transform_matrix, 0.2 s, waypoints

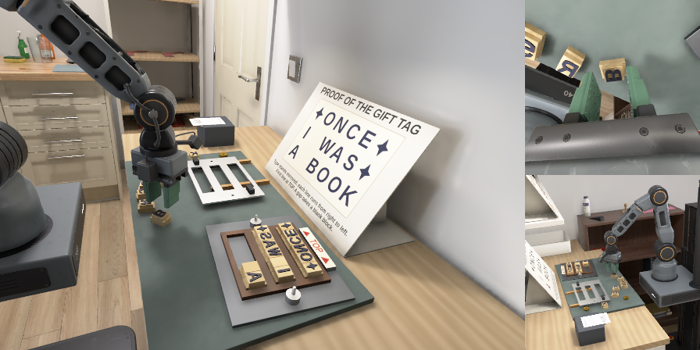R 357 -61 70, 0 0 -100, 71 -70 0, 34. Base. Camera 303 -653 421, 38 81 -45, 92 -39 8
matrix: 0.703 0.712 -0.002 0.357 0.712 -0.703 0.001 -0.061 -0.001 -0.002 -1.000 0.070; gripper: 0.034
base: 0.000 0.000 0.000

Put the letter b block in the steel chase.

matrix: 0.727 0.687 -0.003 0.357 0.687 -0.727 0.001 -0.061 -0.001 -0.003 -1.000 0.047
base: 0.000 0.000 -0.001
